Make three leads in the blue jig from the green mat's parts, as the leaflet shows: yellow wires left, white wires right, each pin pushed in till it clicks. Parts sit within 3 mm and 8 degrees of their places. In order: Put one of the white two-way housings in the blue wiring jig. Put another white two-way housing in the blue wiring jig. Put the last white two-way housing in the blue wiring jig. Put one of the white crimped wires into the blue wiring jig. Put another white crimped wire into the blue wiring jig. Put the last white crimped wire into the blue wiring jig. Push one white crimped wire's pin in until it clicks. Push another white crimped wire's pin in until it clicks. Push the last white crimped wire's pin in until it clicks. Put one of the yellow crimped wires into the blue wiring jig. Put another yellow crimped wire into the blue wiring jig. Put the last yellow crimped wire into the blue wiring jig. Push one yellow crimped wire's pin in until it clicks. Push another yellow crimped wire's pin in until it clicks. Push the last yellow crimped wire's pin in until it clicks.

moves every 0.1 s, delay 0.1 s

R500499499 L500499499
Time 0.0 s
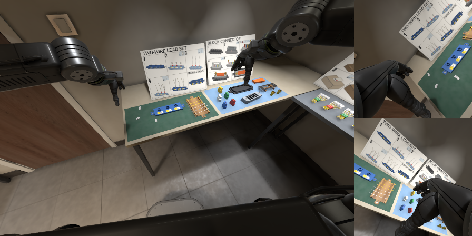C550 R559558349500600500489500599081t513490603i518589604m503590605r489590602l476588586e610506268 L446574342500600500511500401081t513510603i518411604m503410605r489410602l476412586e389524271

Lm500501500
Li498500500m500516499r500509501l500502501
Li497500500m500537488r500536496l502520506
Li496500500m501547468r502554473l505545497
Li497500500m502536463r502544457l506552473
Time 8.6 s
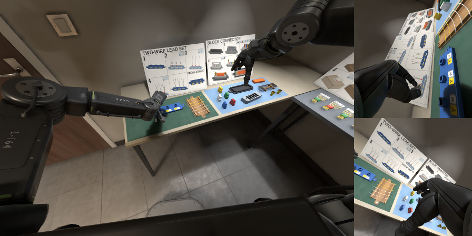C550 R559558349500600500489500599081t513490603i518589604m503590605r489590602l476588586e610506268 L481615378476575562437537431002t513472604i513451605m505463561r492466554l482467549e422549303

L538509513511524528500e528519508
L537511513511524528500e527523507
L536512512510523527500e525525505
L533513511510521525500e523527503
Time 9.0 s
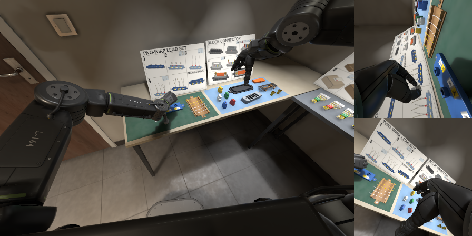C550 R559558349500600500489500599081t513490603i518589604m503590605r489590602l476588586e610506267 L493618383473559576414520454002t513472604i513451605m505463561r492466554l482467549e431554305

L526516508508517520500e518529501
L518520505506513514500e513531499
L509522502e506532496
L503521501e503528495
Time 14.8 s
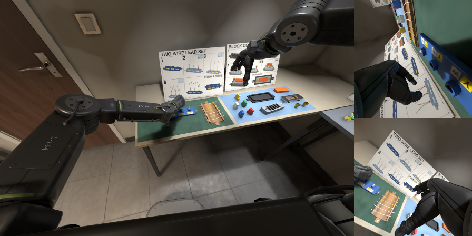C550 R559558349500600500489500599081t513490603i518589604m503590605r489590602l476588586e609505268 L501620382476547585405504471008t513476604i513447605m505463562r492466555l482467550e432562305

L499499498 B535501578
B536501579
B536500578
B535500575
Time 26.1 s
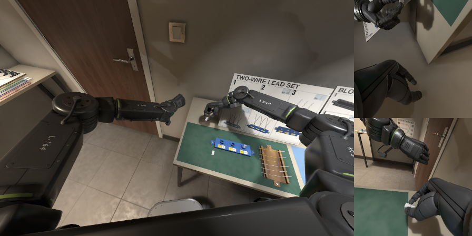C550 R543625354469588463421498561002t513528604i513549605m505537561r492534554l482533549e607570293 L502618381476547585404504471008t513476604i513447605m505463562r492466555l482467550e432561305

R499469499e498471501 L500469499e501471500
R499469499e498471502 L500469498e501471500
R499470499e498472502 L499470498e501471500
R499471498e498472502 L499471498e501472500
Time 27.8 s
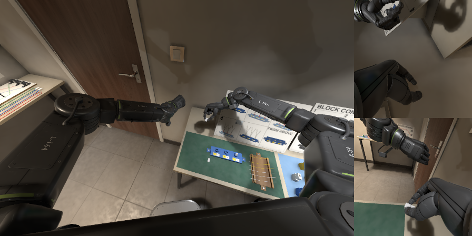C550 R543627354469588463421498561002t513528604i513549605m505537561r492534554l482533549e607571292 L502620381476547585404504471008t513476604i513447605m505463562r492466555l482467550e433562305

R509506478524496501500
R513509471532496500500
R517513465537496497500
R520516463538497494500
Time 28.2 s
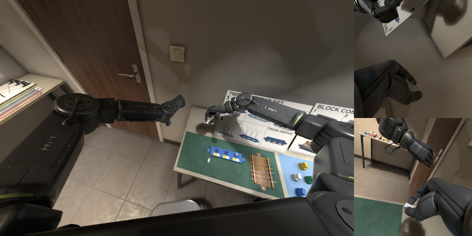C550 R546629349470594484419483556002t513528604i513549605m505537561r492534554l482533549e616570281 L502620381476547585404504471008t513476604i513447605m505463562r492466555l482467550e433562305

R522519463539498491500
R524521464538499488500
R525524464537500485500
R526525465536500483500
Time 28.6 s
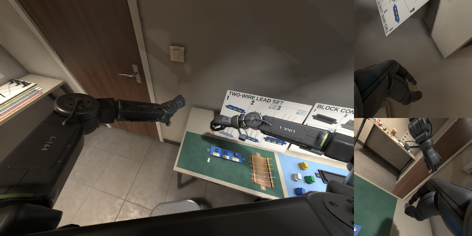C550 R552635341477596519416471545002t513528604i513549605m505537561r492534554l482533549e622568270 L502620381476547585404504471008t513476604i513447605m505463562r492466555l482467550e432562305

R526525466535500480500e509488479
R526526467534501478500e506492485
R527527468533501476500
R529529468532501474500i500499500m500500499l500500499
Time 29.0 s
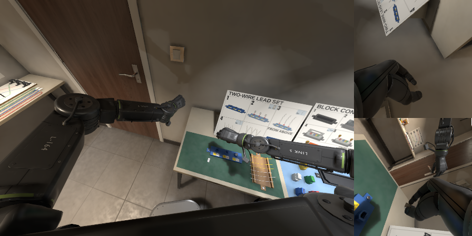C550 R561643332495584554410473534002t513528604i513549605m505537561r492534554l482533549e626564261 L502620381476547585404504471008t513476604i513447605m505463562r492466555l482467550e433562305

R527529470530501474500
R525529472527500475500
R519529478521500479500
R513529483515500485500
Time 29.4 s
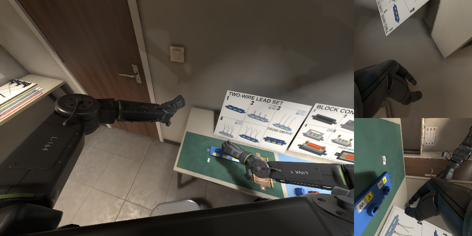C550 R572653323517558580405489528002t513528604i513549606m505537561r492534554l482533549e625569260 L502620381476547585404504471008t513476604i513447605m505463562r492466555l482467550e433562305

R507528490509500491500
R503525494
R501517497
hold
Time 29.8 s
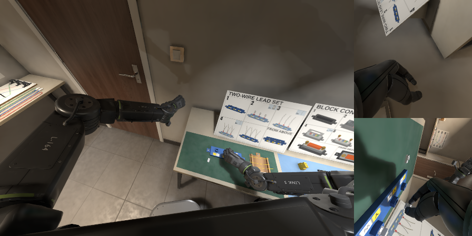C550 R574660320522548585404496527002t513528604i513549606m505537561r492534554l482533549e623575261 L502620381476547585404504471008t513476604i513447605m505463562r492466555l482467550e433562305

hold
hold
R499499499
hold
hold
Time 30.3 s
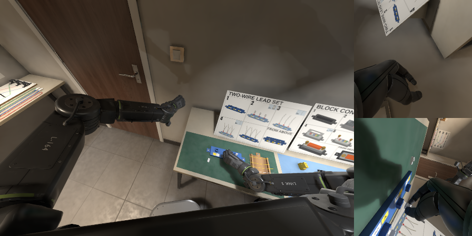C550 R575662320523547585404497527002t513528604i513549606m505537561r492534554l482533549e623576262 L502620381476547585404504471008t513476604i513447605m505463562r492466555l482467550e433562305

R499500500
R498502501501498500500
hold
R498502501
R499501500500499500500
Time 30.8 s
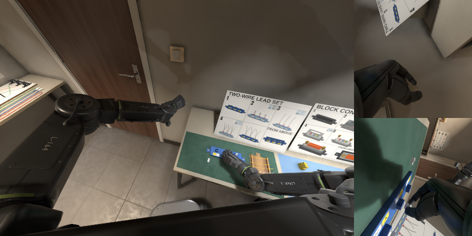C550 R574663320521547586404496526002t513528604i513549606m505537561r492534554l482533549e622577262 L502620381476547585404504471008t513476604i513447605m505463562r492466555l482467550e433562305

hold
hold
hold
R500499498501498501500
R501499497501497502500
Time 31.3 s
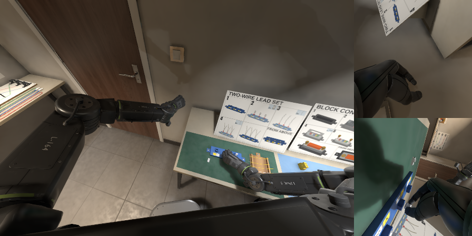C550 R574663320521547586403496525002t513528604i513549606m505537561r492534554l482533549e622577262 L502620381476547585404504471008t513476604i513447605m505463562r492466555l482467550e433562305

hold
hold
R499499498501499500500
R499499499
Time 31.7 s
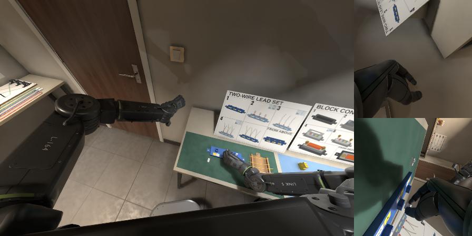C550 R574663320518547587403494523002t513528604i513549606m505537561r492534554l482533549e622577262 L502620381476547585404504471008t513476604i513447605m505463562r492466555l482467550e433562305

hold
hold
R499501499
R499502499
R499503499
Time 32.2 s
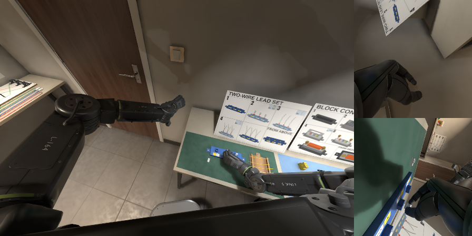C550 R574663320517546587403494522002t513528604i513549606m505537561r492534554l482533549e622577262 L502620381476547585404504471008t513476604i513447605m505463562r492466555l482467550e433562305

R500503499
R500503499
R499503499
R499502499
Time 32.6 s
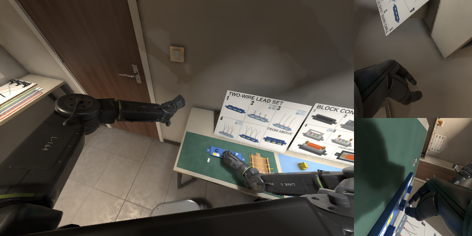C550 R575665320517546587403494522002t513529604i513549606m505537561r492534554l482533549e622578262 L502620381476547585404504471008t513476604i513447605m505463562r492466555l482467550e433562305

Ri500498499
Rt500501500
Ri500498500m500500502r500500501l501500501
Rt500503501i500497501
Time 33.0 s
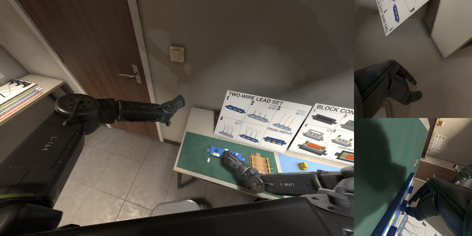C550 R574665320517546587403494522000t513530604i514547605m505537561r492534554l482533549e621579262 L502620381476547585404504471008t513476604i513447605m505463562r492466555l482467550e433562305

Rt500503500l500500501
Rt500504500i501495499r500500501l500500501
Rt500504500
Rt500501500m500500499
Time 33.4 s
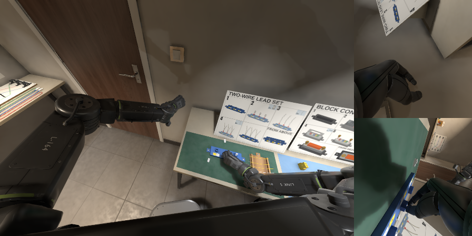C550 R574665320517546587403494522000t513533604i514544606m505537562r492534555l482533550e622579262 L502620381476547585404504471008t513476604i513447605m505463562r492466555l482467550e433562305

Rr500500499l500500499
Rt500501499i500497499
R499496499m500500499
R499493499
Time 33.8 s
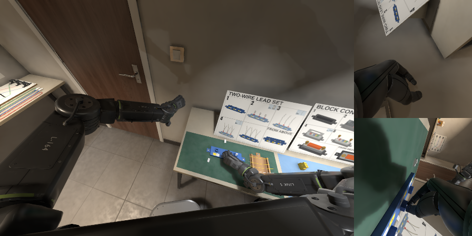C550 R574665320517546587403494522000t513533604i514543605m505537561r492534555l482533549e622579262 L502620381476547585404504471008t513476604i513447605m505463562r492466555l482467550e433562305

R499493499r500500499
hold
hold
hold
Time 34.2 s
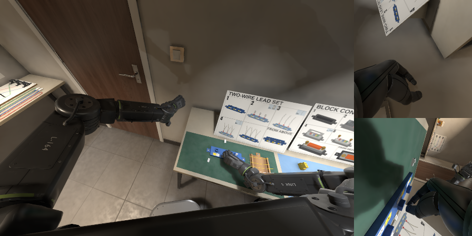C550 R574664320517546587403494522000t513533604i514543605m505537561r492534554l482533549e622577262 L502620381476547585404504471008t513476604i513447605m505463562r492466555l482467550e433562305

R500497499
R500488499
R499478499
R499471499
R499470499
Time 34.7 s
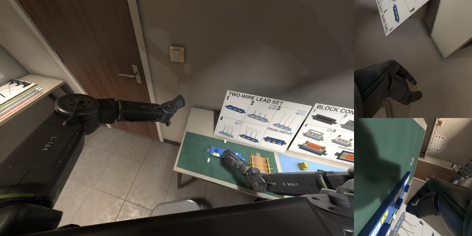C550 R574661320517546587403494522000t513533604i514543605m505537561r492534554l482533549e623575261 L502620381476547585404504471008t513476604i513447605m505463562r492466555l482467550e433562305

R499478499
hold
hold
hold
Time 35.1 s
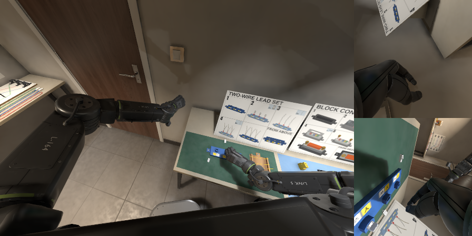C550 R575654320517546587403495522000t513533604i514543605m505537561r492534554l482533549e625570259 L502620381476547585404504471008t513476604i513447605m505463562r492466555l482467550e433562305

hold
R499499499 B499500499
B491501489
B477502471
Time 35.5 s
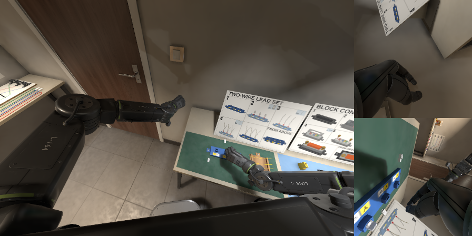C550 R574654320517546587403494522000t513533604i514543605m505537561r492534554l482533549e625570259 L502620381476547585404504471008t513476604i513447605m505463562r492466555l482467550e433562305

B464504454
B458505446
B460505449
B470504463
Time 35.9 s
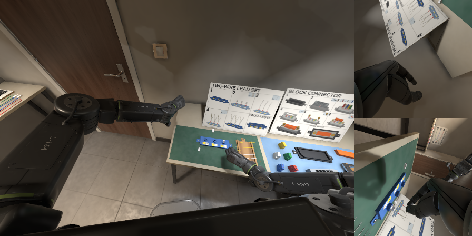C550 R574653320517546587403494522000t513533604i514543605m505537561r492534554l482533549e625570260 L501619381476547585404504471008t513476604i513447605m505463562r492466555l482467550e431562306

B485502481
B497499487
B502496478
B502493462
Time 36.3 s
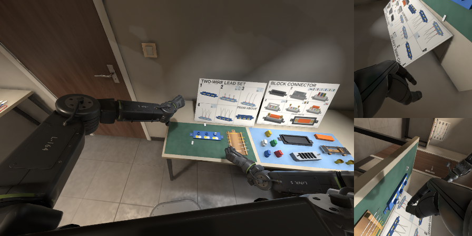C550 R575653320517546587403495522000t513533604i514543605m505537561r492534554l482533549e627570259 L502621382476547585404505471008t513476604i513447605m505463562r492466555l482467550e434563305

B500491447
B500489436
B500488429
B500487427
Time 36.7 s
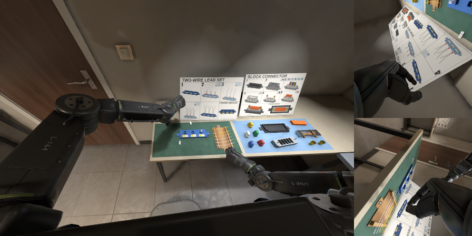C550 R574653320517546587403494522000t513533604i514543605m505537561r492534554l482533549e623570262 L502620381476547585404504471008t513476604i513447605m505463562r492466555l482467550e429562303

B500488429
B501489436
B501491446
B500493460
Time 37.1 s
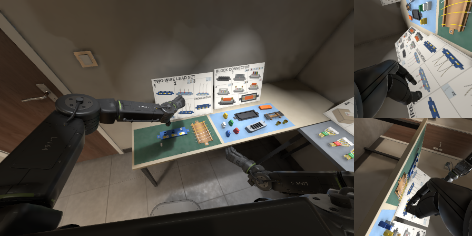C550 R574654320517546587403494522000t513533604i514543605m505537561r492534554l482533549e625570259 L501620381476547585404504471008t513476604i513447605m505463562r492466555l482467550e432562305

B500496477
B501498489
B503499486
B506498472
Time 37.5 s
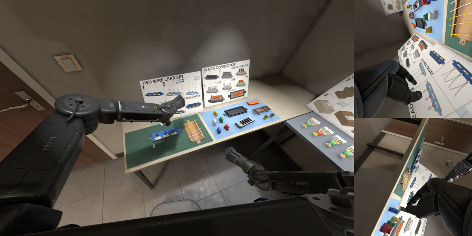C550 R574653320517546587403494522000t513533604i514543605m505537561r492534554l482533549e625570260 L501620382476547585404504471008t513476604i513447605m505463562r492466555l482467550e432562305

B510496455
B514494442
B516493432
B517493427
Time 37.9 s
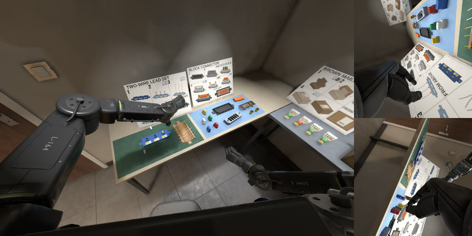C550 R575653320517546587403494522000t513533604i514543605m505537561r492534554l482533549e624570261 L502620382476547585404504471008t513476604i513447605m505463562r492466555l482467550e431562303

B517493427
B516494432
B513494441
B510495453
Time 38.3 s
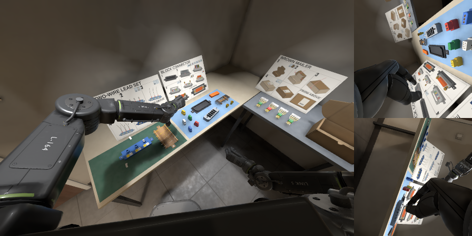C550 R574654320517546587403494522000t513533604i514543605m505537561r492534554l482533549e624570260 L502620381476547585404504471008t513476604i513447605m505463562r492466555l482467550e431562302

B507497468
B504499484
B508504488
B519512478
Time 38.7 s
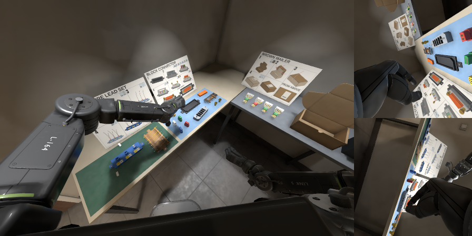C550 R574653320517546587403494522000t513533604i514543605m505537561r492534554l482533549e625570259 L501620382476547585404504471008t513476604i513447605m505463562r492466555l482467550e432562305

B532520461
B541523451
B542524450
B536520457
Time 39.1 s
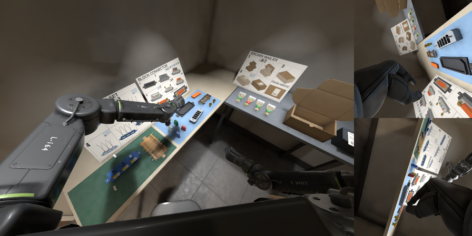C550 R575653320517546587403495522000t513533604i514543605m505537561r492534554l482533549e626570259 L502620382476547585404505471008t513476604i513447605m505463562r492466555l482467550e433563305

B523513472
hold
hold
hold
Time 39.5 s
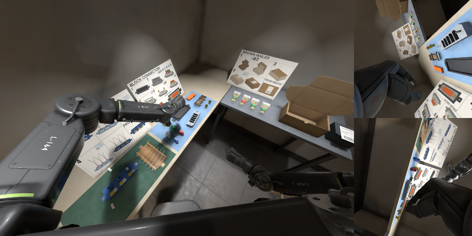C551 R575653319517546587403494522000t513533604i514543605m505537561r492534554l482533549e626569258 L502620380476547585404504471008t513476604i513447605m505463562r492466555l482467550e433562304

hold
hold
hold
hold
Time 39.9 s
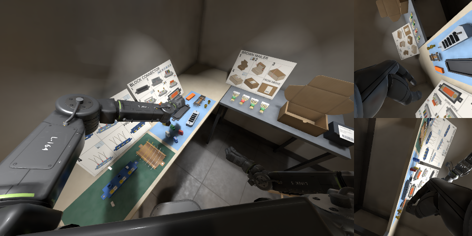C550 R574654320517546587403494522000t513533604i514543605m505537561r492534554l482533549e625570259 L502620382476547585404504471008t513476604i513447605m505463562r492466555l482467550e433562305

hold
L500508489496502500500t500501500i500498500
R499499499 L500520481492504499500
L500537468485507499500
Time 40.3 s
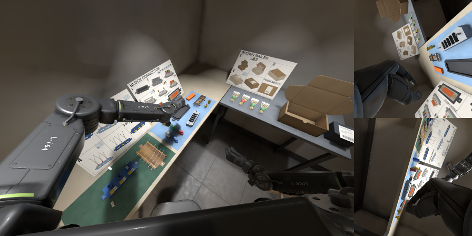C550 R574654320517546587403494522000t513533604i514543605m505537561r492534554l482533549e625570259 L502622380477550584404503472009t512476604i513445605m505463562r492466555l482467550e432563305

L502548456479510498500
L504553446476513496500
L506552438475516493500e486515493
L508547432476518488500e480522489
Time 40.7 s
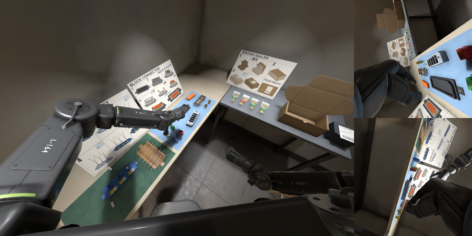C550 R574653320517546587403494522000t513533604i514543605m505537561r492534554l482533549e625570259 L503638365489568573401502483010t512477604i513445605m505463562r492466555l482467550e428567303

L510540428477519484500e473531482
L511530425480518478500e464546471
L510519425484516472500
L505505431489511467500
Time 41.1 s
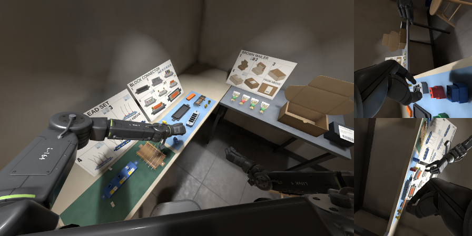C550 R574654320517546587403494522000t513533604i514543605m505537561r492534554l482533549e625570259 L508650342516582555402519500010t512477604i513445605m505463562r492466555l482467550e418579296

L497494440495505464500
L484485455502496464500
L469481469507487466500
L453482482510477473500
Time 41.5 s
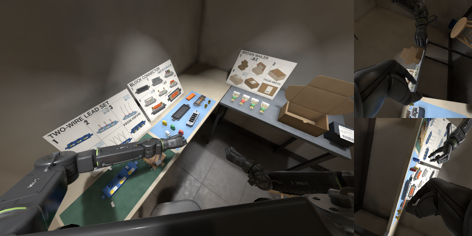C550 R574653320517546587403494522000t513533604i514543605m505537561r492534554l482533549e626570259 L508646326546572552416554500010t512477604i513445605m505463562r492466555l482467550e407603270

L439486491511470480500
L428493495510464489500
L421499496509462496500
L416506494506461503500
